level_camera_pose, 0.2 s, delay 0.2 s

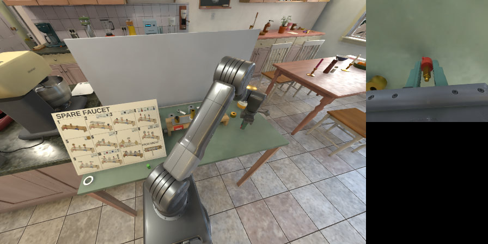R 409 618 562, 0 100 0, -29 0 -96, 21. Base. Head -14 46. Camera 662, 0 72 70, 100 0 0
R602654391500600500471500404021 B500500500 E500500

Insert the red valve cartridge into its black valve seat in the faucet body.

R581644387500600500449500414000
